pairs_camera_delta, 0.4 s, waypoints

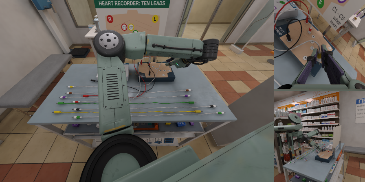R 206 -181 590, -27 -10 96, 66 -74 10, 11. Base. Camera 1343, 0 -64 -76

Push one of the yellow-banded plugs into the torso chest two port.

position x=-36 y=-25 z=+6 rotation rx=+15.0 ry=-9.7 rz=+20.9 grip=-11 | base forward=+0 left=+0 turn_left=+0.0
